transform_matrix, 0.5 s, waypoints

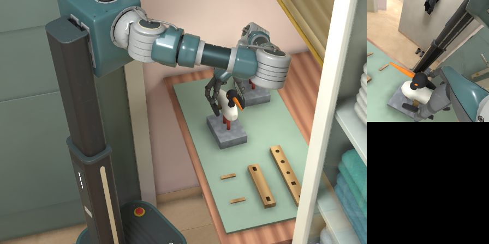R 351 -185 991, -4 -8 -100, -94 35 1, 96, tips 15 -12 123, 24 101 126, 6 106 125, -10 40 66, -22 39 59. Base. Camera -656 -1238 2290, 44 56 -70, 77 -64 -3
matrix: -0.345 -0.938 -0.037 0.351 -0.935 0.347 -0.076 -0.185 0.084 0.008 -0.996 0.991; gripper: 0.096; thumb: 0.015 -0.012 0.123; index: 0.024 0.101 0.126; middle: 0.006 0.106 0.125; ring: -0.010 0.040 0.066; little: -0.022 0.039 0.059
base: 0.000 0.000 0.000

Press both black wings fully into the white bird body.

matrix: -0.340 -0.940 -0.038 0.349 -0.937 0.342 -0.076 -0.187 0.084 0.009 -0.996 0.964; thumb: 0.016 -0.013 0.123; index: 0.024 0.105 0.124; middle: 0.006 0.104 0.125; little: -0.022 0.039 0.060
